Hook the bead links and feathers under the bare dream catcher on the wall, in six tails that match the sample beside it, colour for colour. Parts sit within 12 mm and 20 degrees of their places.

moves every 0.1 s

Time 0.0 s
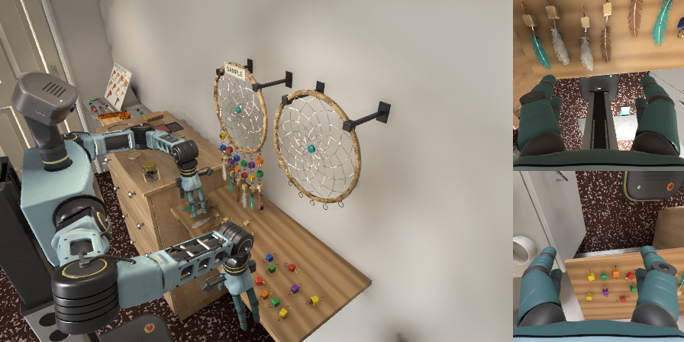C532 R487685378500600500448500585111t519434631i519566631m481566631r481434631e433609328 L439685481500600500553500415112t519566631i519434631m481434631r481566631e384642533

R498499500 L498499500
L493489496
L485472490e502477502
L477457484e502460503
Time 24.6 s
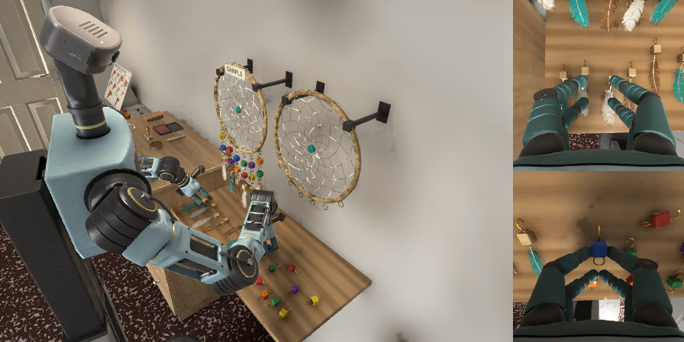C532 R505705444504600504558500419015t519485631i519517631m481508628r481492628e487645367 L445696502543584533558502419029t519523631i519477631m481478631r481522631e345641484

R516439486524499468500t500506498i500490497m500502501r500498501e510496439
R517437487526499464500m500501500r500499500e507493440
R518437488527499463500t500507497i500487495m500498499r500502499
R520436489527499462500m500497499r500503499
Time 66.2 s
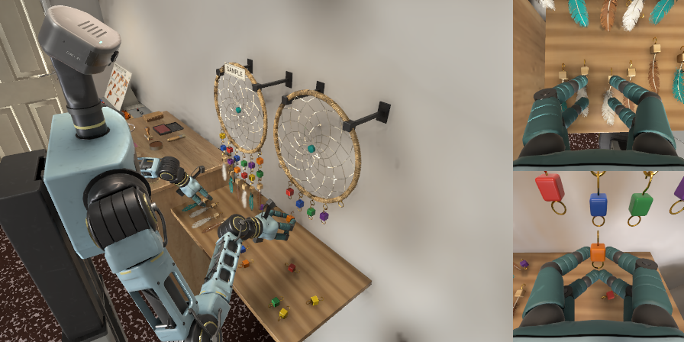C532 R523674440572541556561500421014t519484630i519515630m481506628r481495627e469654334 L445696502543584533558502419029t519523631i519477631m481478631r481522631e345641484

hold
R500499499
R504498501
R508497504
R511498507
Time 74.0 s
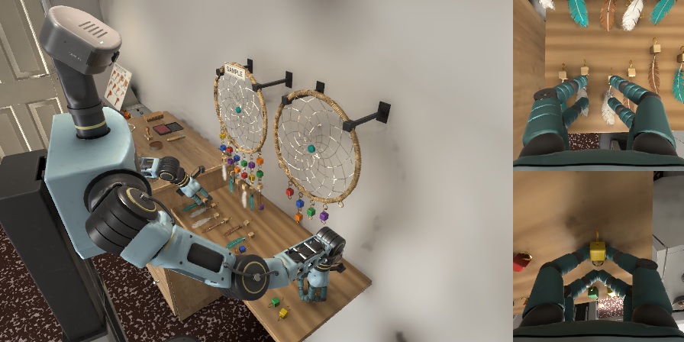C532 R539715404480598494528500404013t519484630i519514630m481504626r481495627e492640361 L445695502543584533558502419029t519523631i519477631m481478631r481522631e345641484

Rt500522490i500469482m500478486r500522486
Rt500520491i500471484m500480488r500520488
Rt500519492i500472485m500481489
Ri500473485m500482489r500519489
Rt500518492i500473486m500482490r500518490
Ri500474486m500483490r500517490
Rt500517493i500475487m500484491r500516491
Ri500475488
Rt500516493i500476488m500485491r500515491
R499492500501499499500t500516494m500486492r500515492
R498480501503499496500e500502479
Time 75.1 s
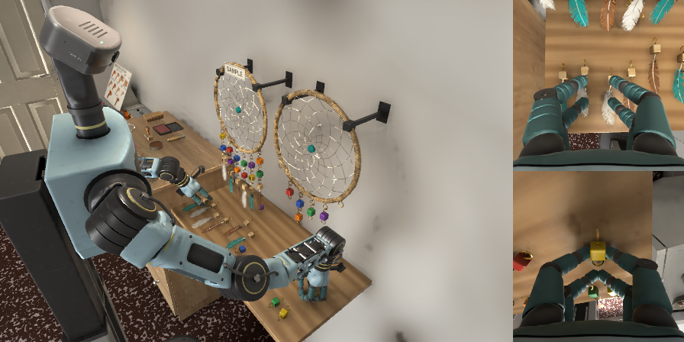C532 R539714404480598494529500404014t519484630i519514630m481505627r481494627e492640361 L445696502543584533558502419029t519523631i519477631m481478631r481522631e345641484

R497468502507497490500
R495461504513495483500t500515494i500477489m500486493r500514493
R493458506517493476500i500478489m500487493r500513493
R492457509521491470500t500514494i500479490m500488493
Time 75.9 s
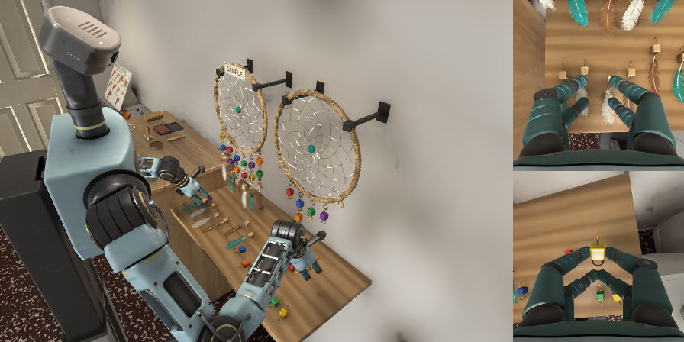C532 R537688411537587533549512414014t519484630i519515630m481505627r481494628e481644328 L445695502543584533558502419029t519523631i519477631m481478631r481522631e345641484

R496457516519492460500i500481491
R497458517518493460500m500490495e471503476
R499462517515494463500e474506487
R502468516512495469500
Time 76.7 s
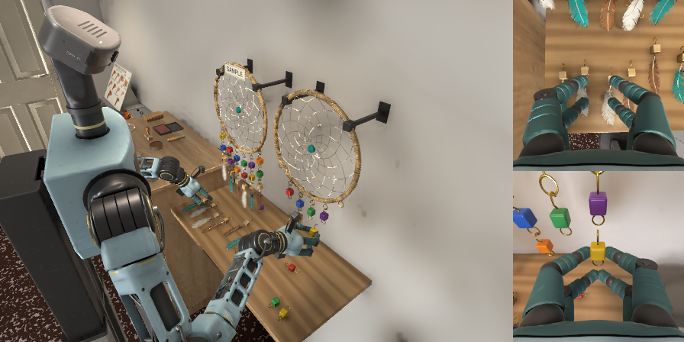C532 R539669420571543555561500421014t519484630i519515630m481505627r481494628e468648320 L445695502543584533558502419029t519523631i519477631m481478631r481522631e345641484

hold
hold
hold
R504499502t499512496i500481492r500510495
R508499505
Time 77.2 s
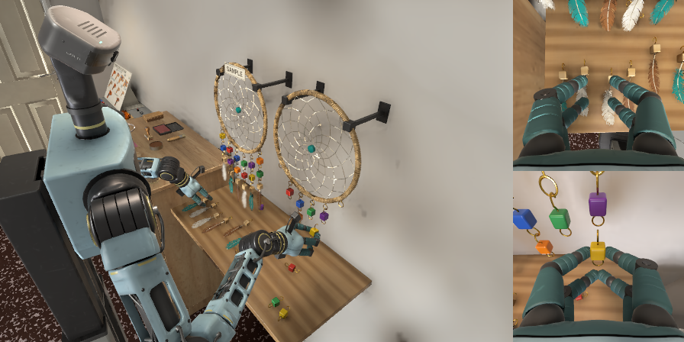C532 R539669420572542555561500421014t519484630i519515630m481505627r481494628e468648320 L445695502543584533558502419029t519523631i519477631m481478631r481522631e345641484

R511499507
R512499508m500491495
R510500508t500511496i500482493m500491496r500509496
R509500507i500483493m500492496r500508496
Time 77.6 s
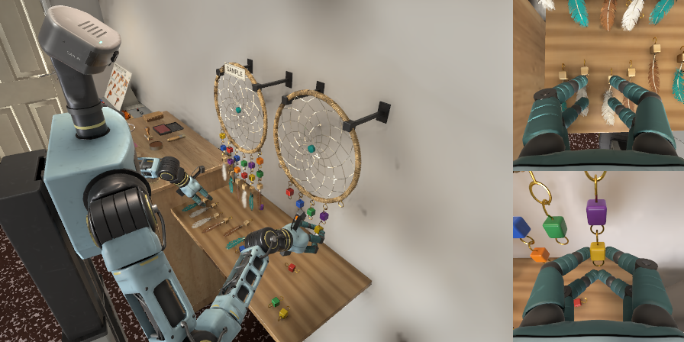C532 R543669423572542555561500421014t518484630i519515630m481505627r481494628e470649324 L445695502543584533558502419029t519523631i519477631m481478631r481522631e345641484

R505502504m500493496
R503503502t501510496i500484493r500507496
R501506500m500494497r500507497
R500507500
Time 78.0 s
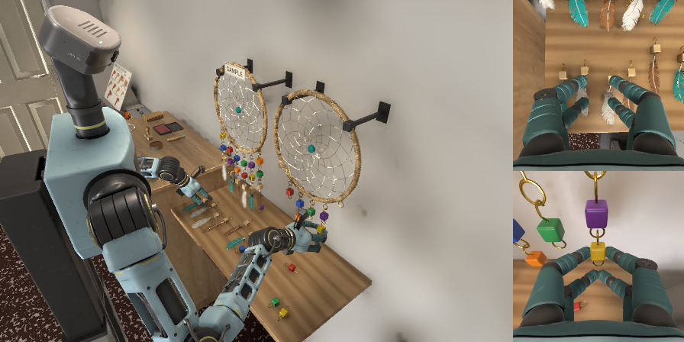C532 R545670424572542555561500421014t519484630i519515630m481505627r481493628e471649326 L445695502543584533558502419029t519523631i519477631m481478631r481522631e345641484

R499507499
R499506499i500483492m500492496r500508496
R498504499
hold
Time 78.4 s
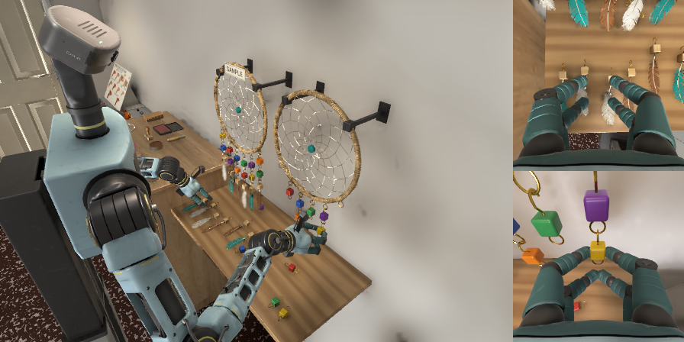C532 R545672424572542555561500421014t519484630i519514630m481505627r481493628e470650326 L445695502543584533558502419029t519523631i519477631m481478631r481522631e345641484

R499502499
Rt499512495i500482492m500490495r500510495
Ri500481492
Rr500511495
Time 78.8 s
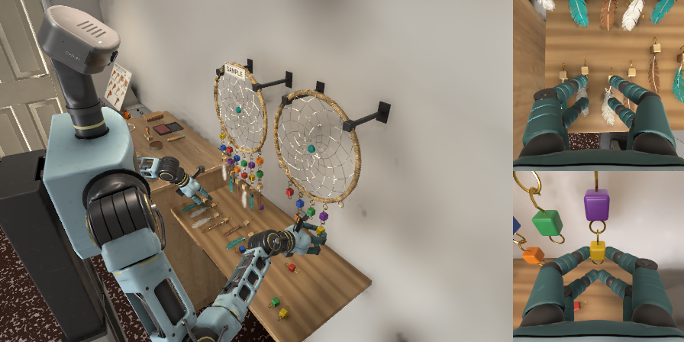C532 R545672424572542555561500421014t519484630i519514630m481505627r481494628e470650326 L445695502543584533558502419029t519523631i519477631m481478631r481522631e345641484

Rt500506498i500490496m500495497r500505497
R499500499500500500500t501500500i500500499m500501500r500499500
R499499499t500498500i500502500m500502500r500498500
Rt500496500i500504500m500504500r500496500
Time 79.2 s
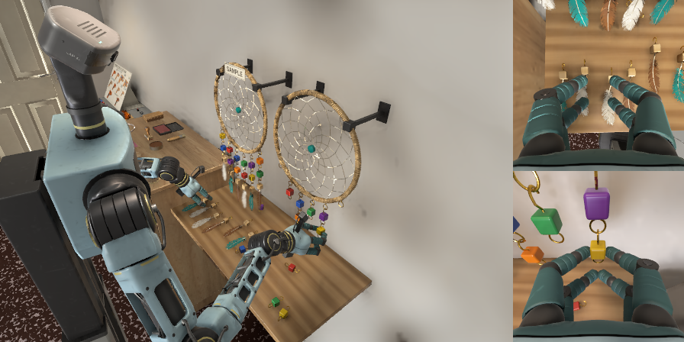C532 R545673424572542555561500421017t519483630i519517630m481507628r481492628e470650326 L445696502543584533558502419029t519523631i519477631m481478631r481522631e345641484

R498498499t500498500i500501500m500501500r500499500
R497498498t500497500i500502500m500503500r500497500
R492499495t500495500i500506500m500513502r500488502e498498494
R486500491t499495501m500515503r500487503e495497489
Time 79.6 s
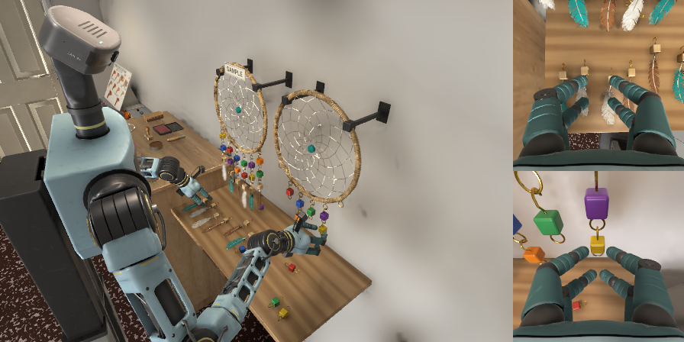C532 R544672424572542555561500421022t519480630i519518630m481509628r481490628e470650325 L445695502543584533558502419029t519523631i519477631m481478631r481522631e345641484

R477504489497500503500i500506501m500513503r500488503
R467508491493501508500m500508502
R458514496487501514500t500499500r500496501
R450521503481502520500i500501500
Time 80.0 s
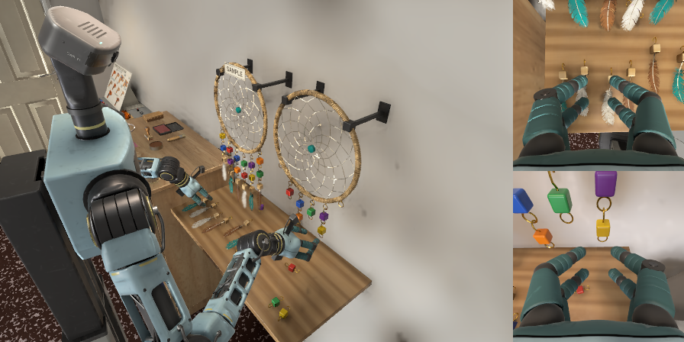C532 R535675421569550552560499420033t518475631i519525631m481523631r481477631e468649322 L445695502543584533558502419029t519523631i519477631m481478631r481522631e345641484

R445526509475502526500m500502500r500498500
R441530514472501529500e511515545
R440531517471501532500m500501500e512515556
R440531518470500532500
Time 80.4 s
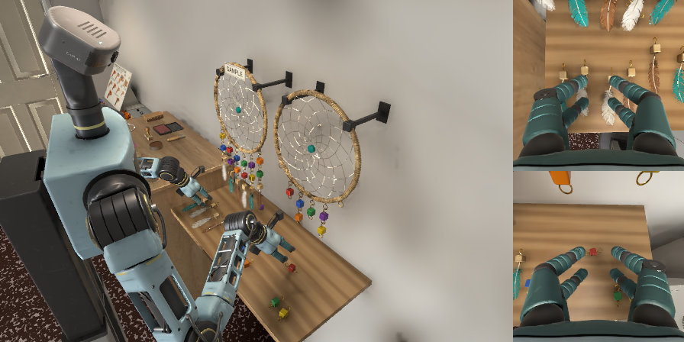C532 R517685423551580531559494420034t519475631i519525631m481525631r481475631e470653333 L445695502543584533558502419029t519523631i519477631m481478631r481522631e345641484

R441531518470500533500
R442531519471500532500
R448529518474500530500
R456526515478500525500
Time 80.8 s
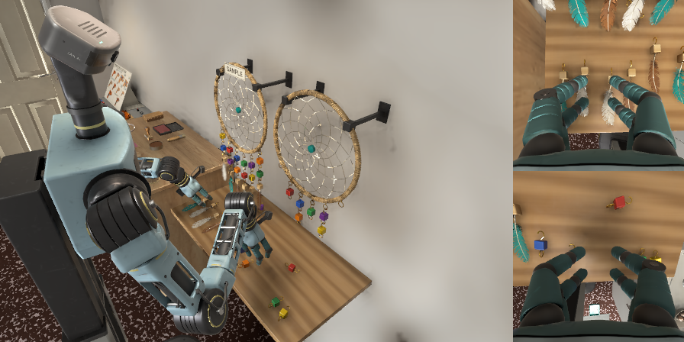C532 R500695428523597505562489422034t519475631i519525631m481525631r481475631e470657355 L445695502543584533558502419029t519523631i519477631m481478631r481522631e345641484

R468520510484500518500
R480514505491500511500
R490508502496500506500
hold
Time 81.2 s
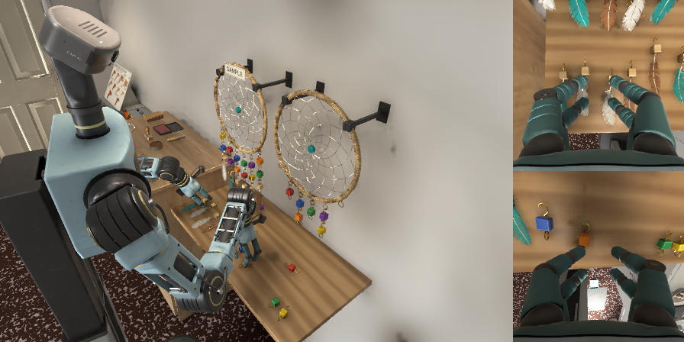C532 R489702431503599487564488424034t519475631i519525631m481525631r481475631e468657365 L445696502543584533558502419029t519523631i519477631m481478631r481522631e345641484

hold
hold
hold
R497504499500511500500
R495509499500519500500
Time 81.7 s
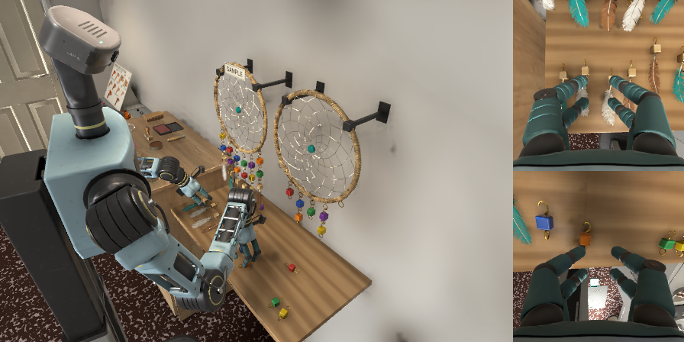C532 R489702431502599486562488423034t519475631i519525631m481525631r481475631e468657365 L445696502543584533558502419029t519523631i519477631m481478631r481522631e345641484

R495512499500519500500
R497511500
R498513499
R499515499e501500499
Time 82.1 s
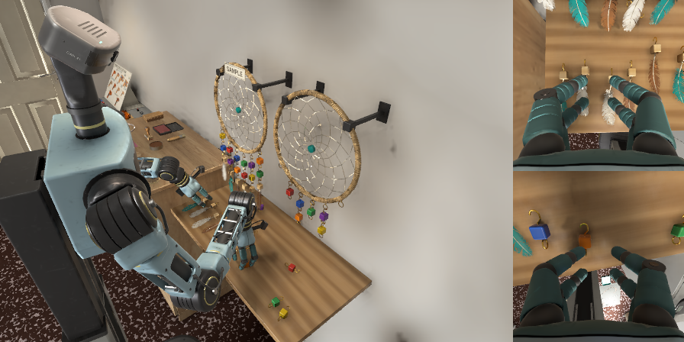C532 R488706431500599486549488414034t519475631i519525631m481525631r481475631e465658366 L445696502543584533558502419029t519523631i519477631m481478631r481522631e345641484

R499515499
R500514500
R498510501
R497508504501500500500
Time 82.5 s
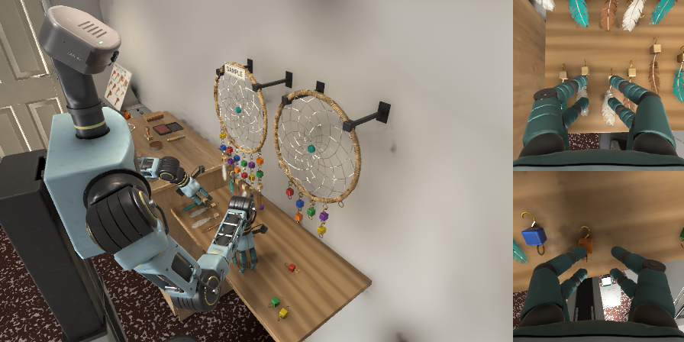C532 R487711432500599486549488414032t519476630i519525631m481525631r481475631e465658366 L445695502543584533558502419029t519523631i519477631m481478631r481522631e345641484

R495508506502500501500
R495508508503500502500
R494509510505500503500t500494502
R493509511505500504500t500495502
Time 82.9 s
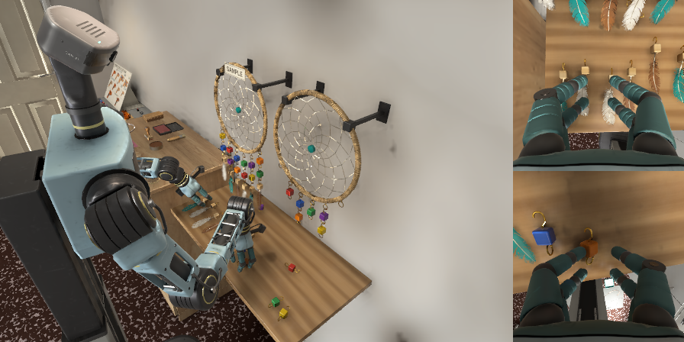C532 R486712435499599490549492413034t519475631i519525631m481525631r481475631e464658367 L444696502543584533558502419029t519523631i519477631m481478631r481522631e345641484

R493508510506500504500
R494507509506500503500t500505500i500494500m500494500r500506500
R495505505505500502500t500505499i500496499m500496499r500505499
Rt500513496i500482494m500482494r500519494
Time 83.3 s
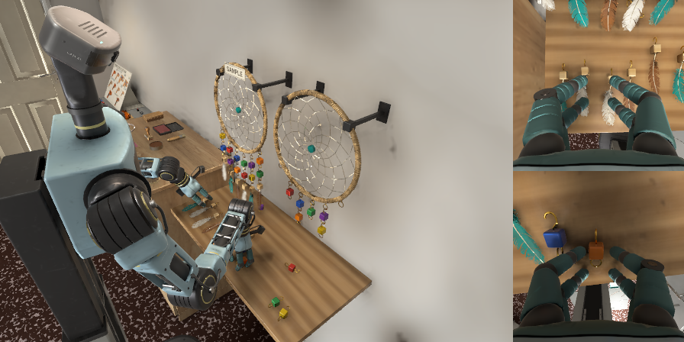C532 R484715438495600495549498413031t519475631i519523631m481523631r481477631e462658368 L445696502543584533558502419029t519523631i519477631m481478631r481522631e345641484

Rt500505500i500495500m500495500r500505500
R500500499t500503501r500503501
Rt500496501i500505502m500501502r500499502
Rt500506498i500491497m500492498r500508497
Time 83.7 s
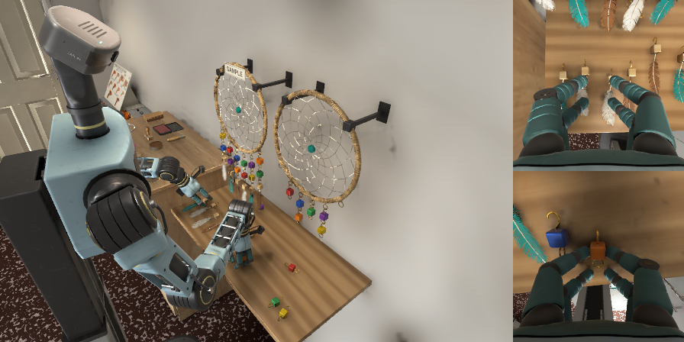C532 R483715438494600497549500413020t519481631i519517631m481516630r481485631e462658367 L445696502543584533558502419029t519523631i519477631m481478631r481522631e345641484

Rt500518492i500473487m500474487r500526486
Rt500528486i500461476m500464476r500537475
Rt500526486i500463475r500530478
Rt500525488i500465477m500474482r500526482
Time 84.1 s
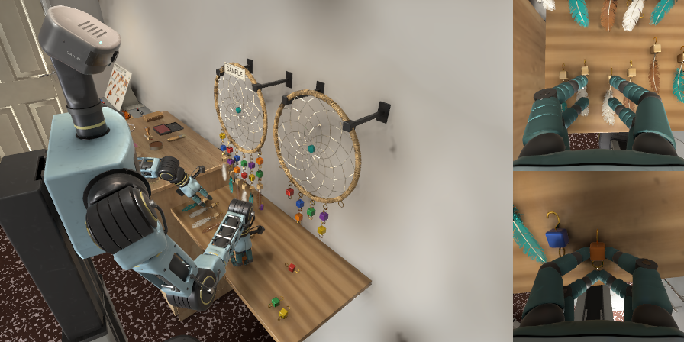C532 R483715438494600497549500413013t519484629i519514630m481506627r481496626e462658367 L445696502543584533558502419029t519523631i519477631m481478631r481522631e345641484

Rt500524488i500466478m500475483r500525483
Rt500523489i500466479r500524484
Ri500467479m500476484
Rt500522490i500467480
Rm500477485r500523485
Ri500468481
hold
Rt500521491i500469482m500478486r500522486
Rr500521486
Rt500520491m500479487r500521487
Ri500470483r500520487
Rt500519491i500471484m500480488r500519488
hold
Rt500518492i500472485m500481489r500518489
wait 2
R503486496501500498500m500482489
R508472493503500496500
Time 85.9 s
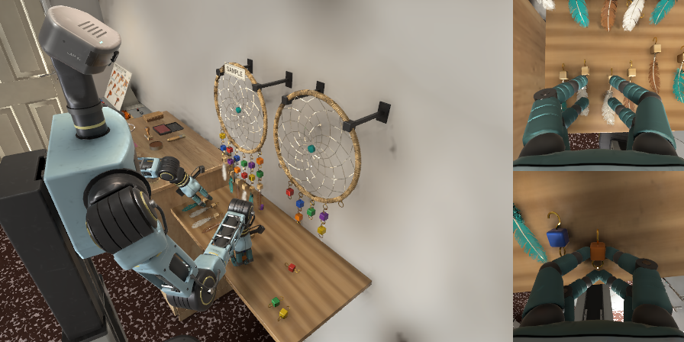C532 R484714438495600498549500413013t519484630i519514630m481506627r481496627e462658367 L445696502543584533558502419029t519523631i519477631m481478631r481522631e345641484

R517459487506499491500
R526453481510498487500e510500468
R535450476513497482500e513499458
R541449473515497479500
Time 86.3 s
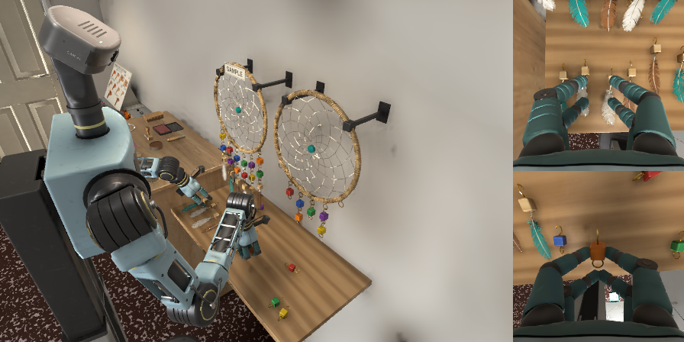C532 R493698433510599509551503414013t519484630i519514630m481506627r481496627e465659358 L445696502543584533558502419029t519523631i519477631m481478631r481522631e345641484

R544449471515497477500
R546448471516497476500
R547448471515497475500
R547448472515497475500t500517493i500473486m500482490r500517490e508485450
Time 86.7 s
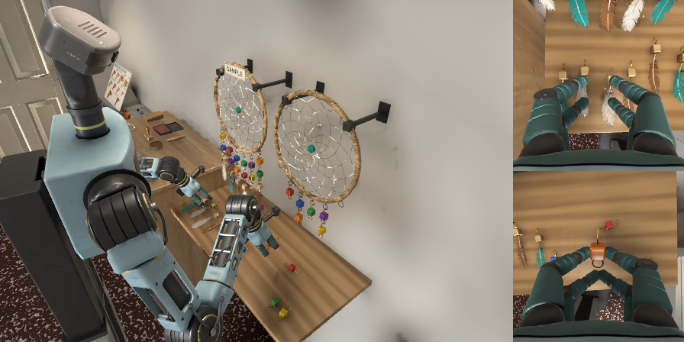C532 R507684426531592525554505416013t519484630i519514630m481506627r481496627e468657342 L445696502543584533558502419029t519523631i519477631m481478631r481522631e345641484

R547448472515497475500e506482451
R548448472516498475500e504479451
R548448472515498475500
R548448473515498474500
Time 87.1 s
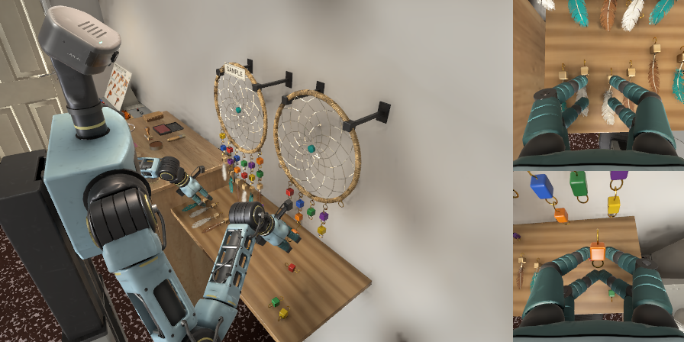C532 R523667417553574541558504419013t519484630i519514630m481506627r481496627e470650326 L445696502543584533558502419029t519523631i519477631m481478631r481522631e345641484

R548449474515498474500
R547451477514498475500
R543458482512499479500
R537466488509499483500
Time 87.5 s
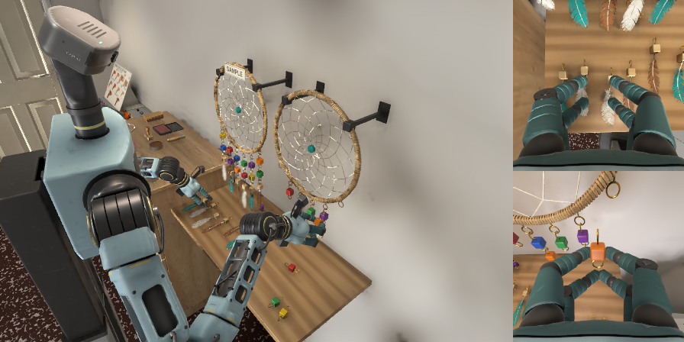C532 R541649410569549553561501420013t519484630i519514630m481506627r481496627e469644316 L445695502543584533558502419029t519523631i519477631m481478631r481522631e345641484

R526478494506500489500e504493494
R516488498e504496498
R507495499502500497500
hold
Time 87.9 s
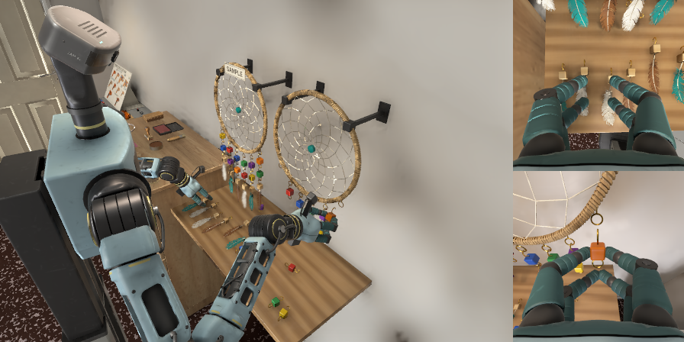C532 R546645409572541556561500421013t519484630i519514630m481506627r481496627e470642314 L445695502543584533558502419029t519523631i519477631m481478631r481522631e345641484

hold
R499499500
hold
hold
R502500503506502491500
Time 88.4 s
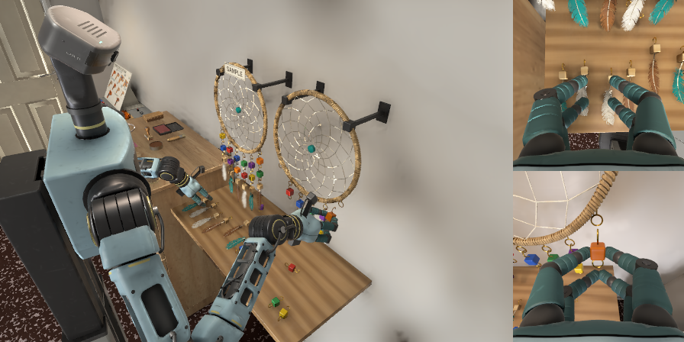C532 R546645409572541556561500421013t519484630i519514630m481506627r481496627e470642314 L445695502543584533558502419029t519523631i519477631m481478631r481522631e345641484

R505501506511503484500
R505502506511503485500
R504502506
R505501506
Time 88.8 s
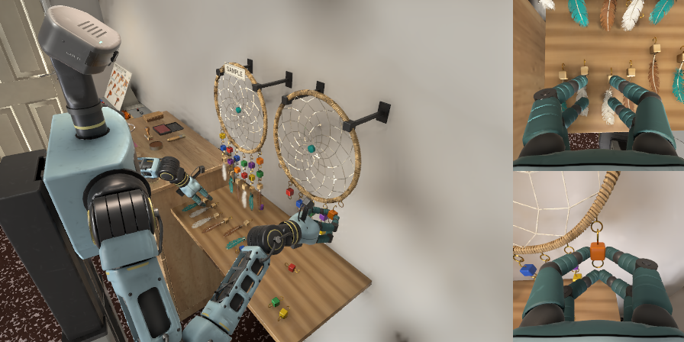C532 R548645411578524557559500419013t519484630i519514630m481506627r481496627e463649319 L445695502543584533558502419029t519523631i519477631m481478631r481522631e345641484

R508500507
R510500507500500499500
R509500506
R506502504
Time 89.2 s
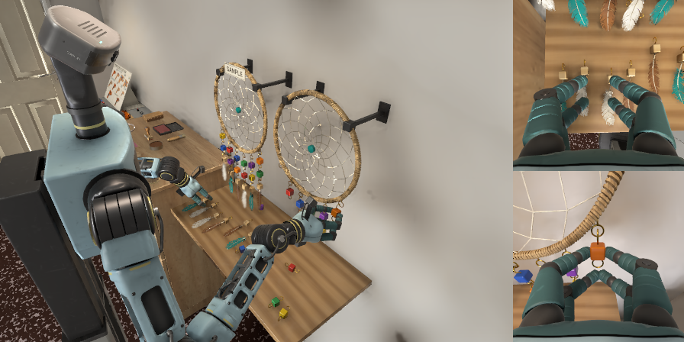C532 R552645414579523557559500419013t519484630i519514630m481506627r481496627e465650322 L445695502543584533558502419029t519523631i519477631m481478631r481522631e345641484

R503503503
R500505501
R499507500
R498507499
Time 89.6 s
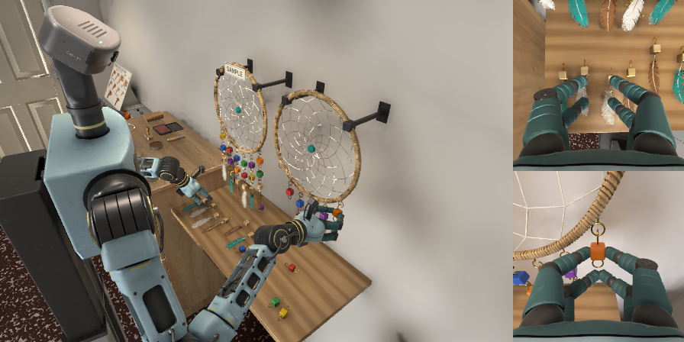C532 R553647415579523557559500419013t519484630i519514630m481506627r481496627e465651323 L445695502543584533558502419029t519523631i519477631m481478631r481522631e345641484

R499506499
R499504499
hold
Rt499516494i500474486m500483491r500516491
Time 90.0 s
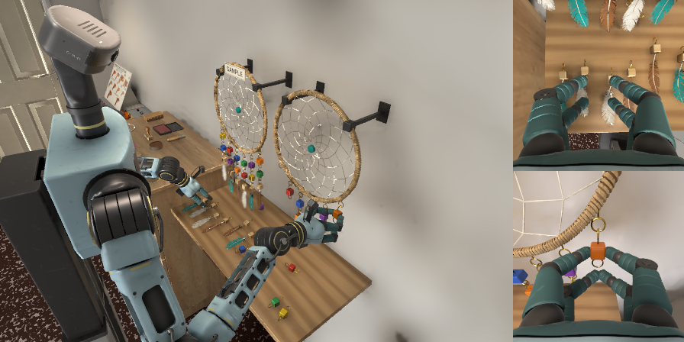C532 R553648415579522557559500419013t519484630i519514630m481506627r481496627e464651323 L445696502543584533558502419029t519523631i519477631m481478631r481522631e345641484

hold
hold
R499501499t500508497i500486494m500491496r500508496
R499499499t501500500i500499500m500500499r500501500
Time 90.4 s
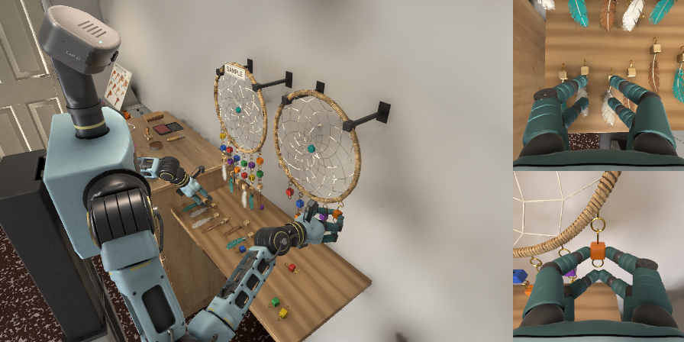C532 R553648415579522557559500419014t519484630i519514630m481506628r481495627e464651324 L445696502543584533558502419029t519523631i519477631m481478631r481522631e345641484

Rt500498500i500502500m500502500r500498500
Rt500500499i500501500m500500499r500500499
R498499499t500498500i500502500m500501500r500498500
R495499497t500496500i500503500m500503500r500496500
